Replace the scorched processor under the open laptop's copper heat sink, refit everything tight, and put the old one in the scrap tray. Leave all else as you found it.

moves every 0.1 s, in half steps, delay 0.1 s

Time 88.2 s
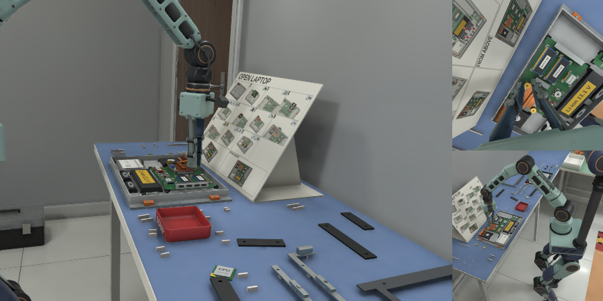C513 R483572515500600500448500415020e423446484

R500500500500610500500
R500500500500612500500
R500500500500612500500
R500502500500606500500
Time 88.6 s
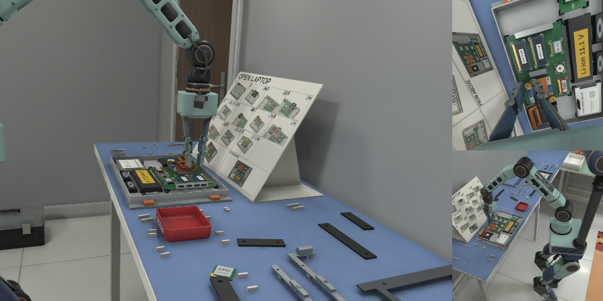C513 R483572515500600500402500482020e420446491

R500502500500578500500
R500500500500548500500
R500500500500520500500
hold
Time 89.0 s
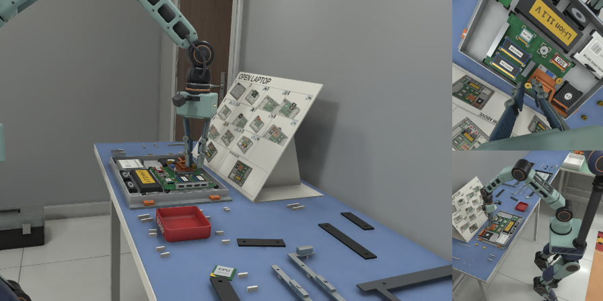C513 R483572515500600500405500532020e418446495

R500500500500500500500
R498500500500500500480
hold
R500500500
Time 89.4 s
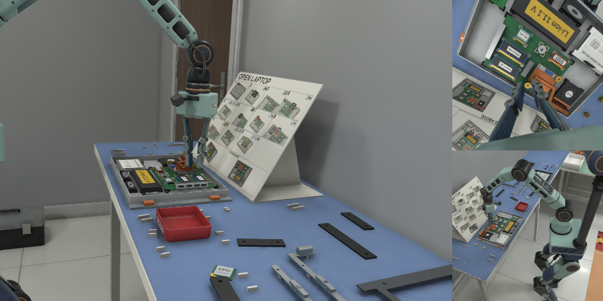C513 R483572515500600500406500533017e418446495

hold
hold
hold
hold
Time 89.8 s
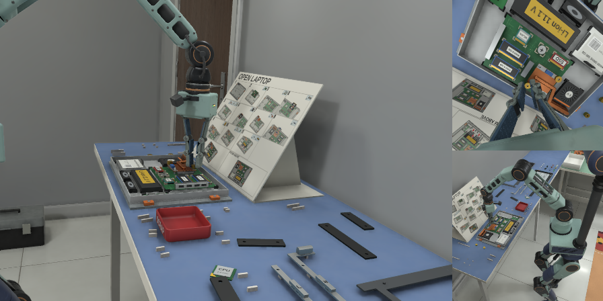C513 R483572515500600500406500533014e418446495

hold
R500500500500454500500e509496480
R500500500500406500500
R500500500500388500500
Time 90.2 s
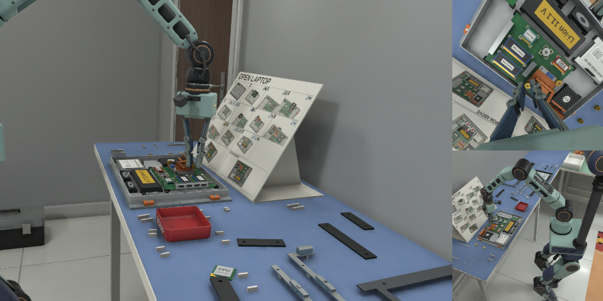C513 R483572515500600500400500499014e420446492

R500500500500390500500
R500500500500390500500
R500500500500390500500
R500500500500390500500e518500461
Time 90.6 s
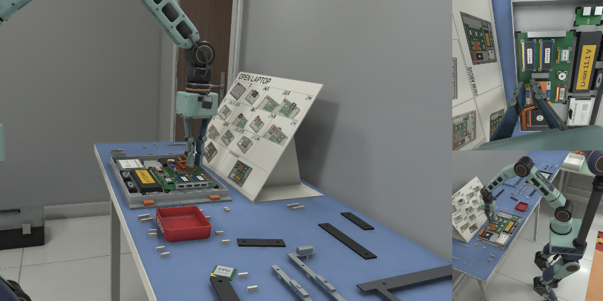C513 R483572515500600500433500426014e423446485

R500500500500388500500
R498500500500392500500
R498500500500390500500
R499500498500388500500
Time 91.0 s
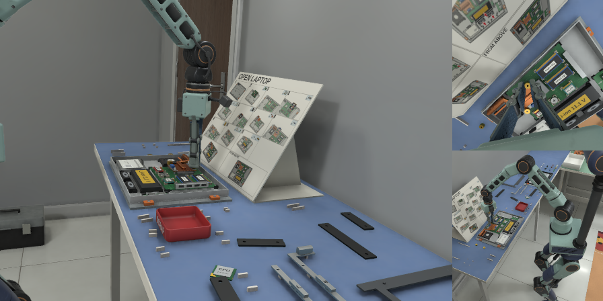C513 R483572515500600500500500400014e426446479

R499500498500390500500
R499500498498388500500
R499500498498388500500e520512464
R499500498498388500500
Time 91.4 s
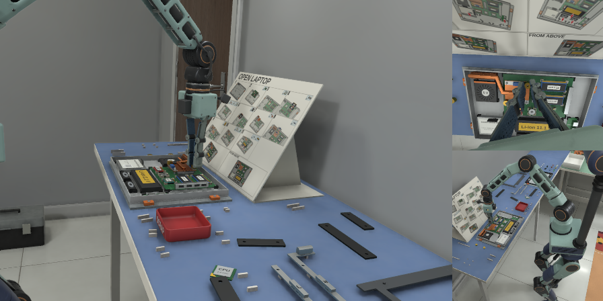C513 R483572515500600500581500441014e430448470

R499500498500390500500
R499502496500390500500
R499502496500390500500
R499502496498390500500
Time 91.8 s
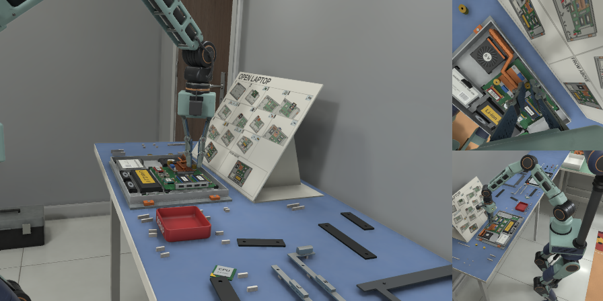C513 R483572515500600501598500520014e434451463

R499502496498388500500e517522465
R499502496498390500500
R499502496500394500500
R501502496500422500500
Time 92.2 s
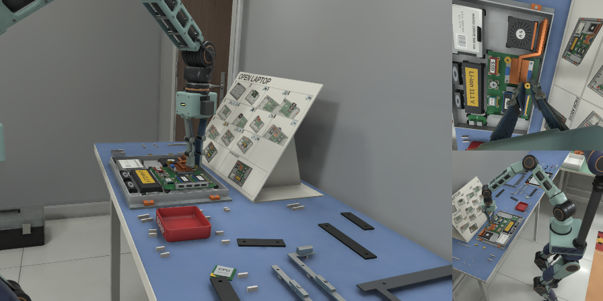C513 R483572515500600500552500586014e437455456

R501502496500454500510
R501502496500478500506
hold
hold
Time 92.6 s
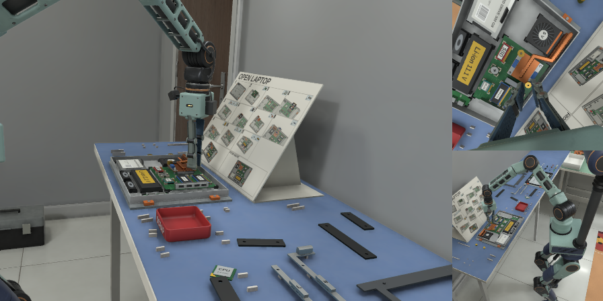C513 R483572515500600500532500595020e438457454

hold
hold
hold
R500500500500546500500
R500498500500594500500
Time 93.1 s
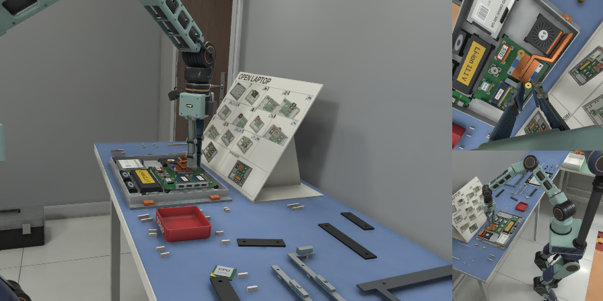C513 R483572515500600501544499590020e437456456

R500498500500612502500e487480528
R500500502500612500500
R500500500500610500500
R500498500500610500500
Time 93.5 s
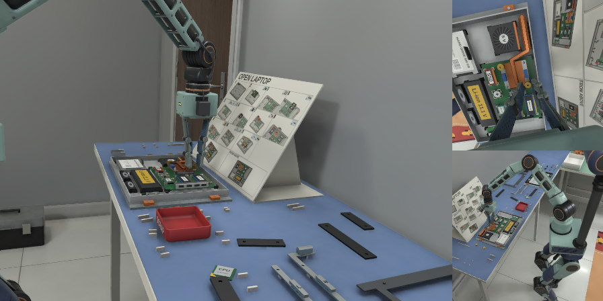C513 R483572515500600500596500527020e434451463

R500500500500610500500
R502500500500612500500
R500500500502608500500e487490526
R500498500502610500500
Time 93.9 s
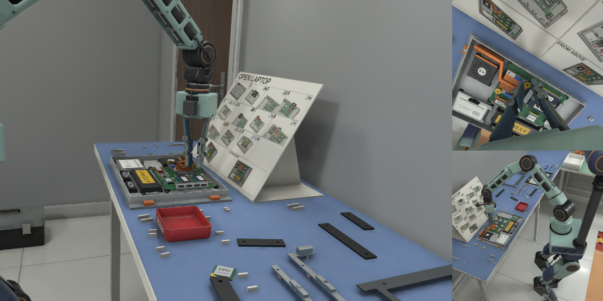C513 R483572515500600500585500448020e430448469

R498500500500612502500
R500500502500610500500
R502500500500610500500
R500500498500610500500
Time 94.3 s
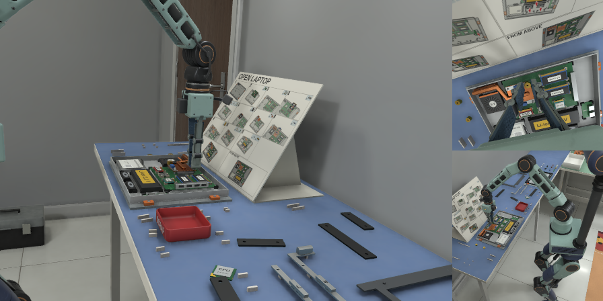C513 R483572515500600500528500404020e428446475

R500500500500610500500e487496528
R500500502500610500500
R500500500502608500500
R500500500502610500500
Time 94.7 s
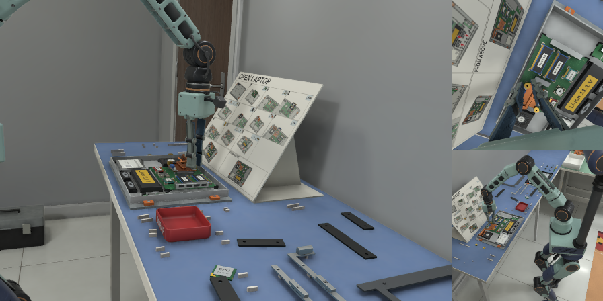C513 R483572515500600500440500420020e424445483

R500500500500612500500
R500500502500610500500
R500500502500610500500
R500500500500606500500
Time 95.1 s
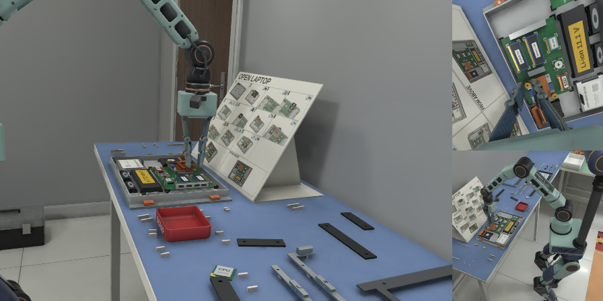C513 R483572515500600500400500491020e420445491

R500500500500580500500
R500500500500546500500
R500500498500520500500
hold
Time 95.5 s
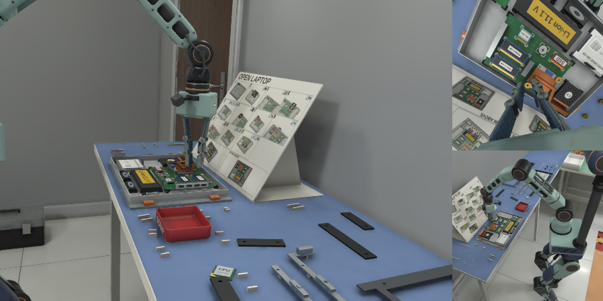C513 R483572515500600500406500533020e418446495

hold
R500500500500500500480
hold
hold
R500500500
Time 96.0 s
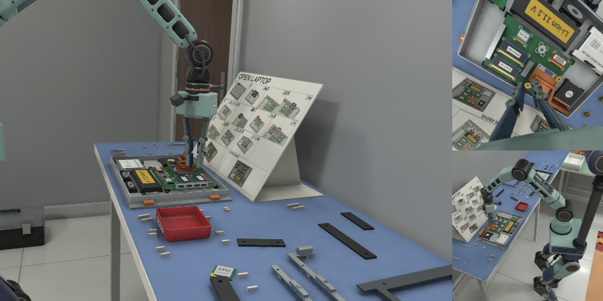C513 R483572515500600500406500533015e418446495

hold
hold
hold
hold
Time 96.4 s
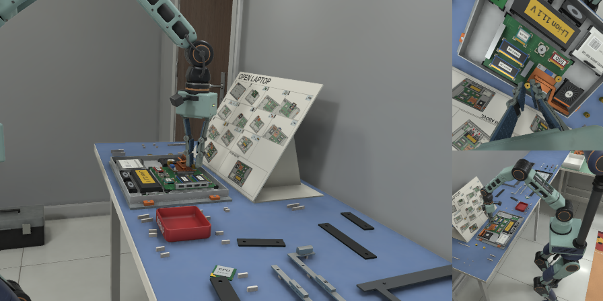C513 R483572515500600500406500533014e418446495

R500500500500454500500e512498478
R500500500500406500500
R500500500500388500500
R500500500500392500500
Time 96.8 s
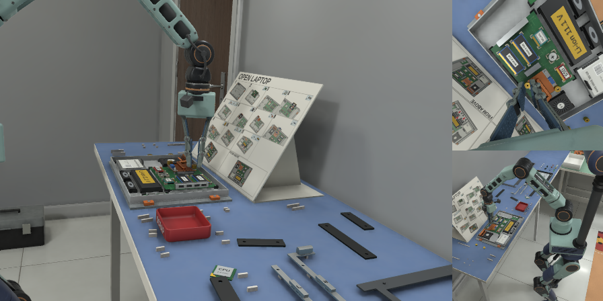C513 R483572515500600500402500479014e420445489

R500500500500390500500
R500500500500390500500
R500500498500388500500
R500500498500390500500
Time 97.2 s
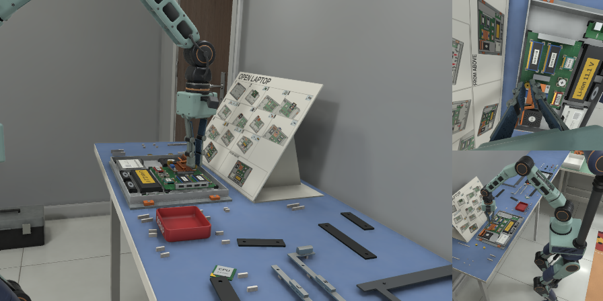C513 R483572515500600500450500413014e424445483

R500500498498390500500e518504463
R499500498498390500500
R499500498500390500500
R499500498500390500500
